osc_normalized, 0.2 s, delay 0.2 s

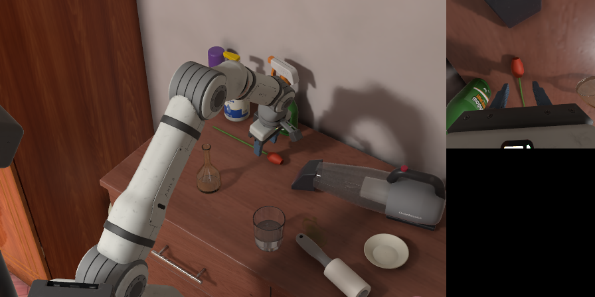R 654 -262 873, 22 13 -97, -78 62 -9, 50. Camera -785 -347 2227, 72 10 -69, 10 -99 -4

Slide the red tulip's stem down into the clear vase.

[0.000, 0.000, 0.000, 0.000, 0.000, 0.000, 0.10]
